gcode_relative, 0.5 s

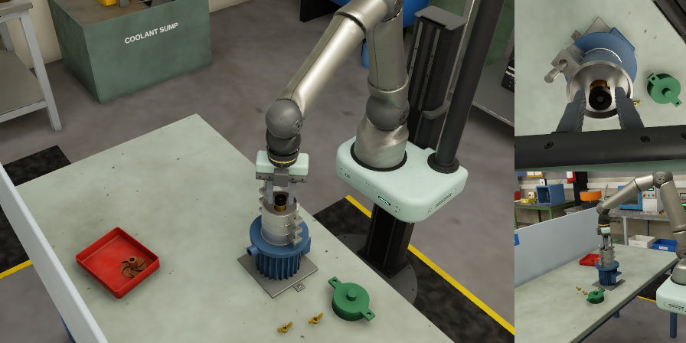R 495 65 242, 0 0 -100, -69 72 0, 36. Base. Camera 1121 710 1117, -49 -57 -66, -76 65 1

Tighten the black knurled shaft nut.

G91 G1 X0.1 Y0.3 Z-0.3 A0.0 B0.1 C43.8 S35.7
